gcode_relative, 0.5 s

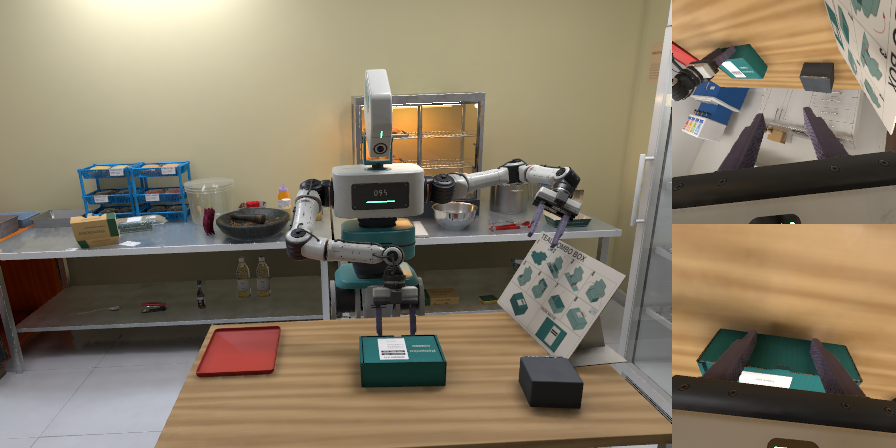R 526 -2 37, 33 -1 -94, 5 100 0, 84. L 442 450 320, 63 -55 -55, 37 84 -41, 60. Base. Camera 1769 -197 768, -96 2 -27, 3 100 -3

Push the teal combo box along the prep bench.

T1 G91 G1 X6.7 Y-0.7 Z41.5
T2 G91 G1 X-55.7 Y107.4 Z-2.6 A-5.3 B0.1 C21.6 S70.0
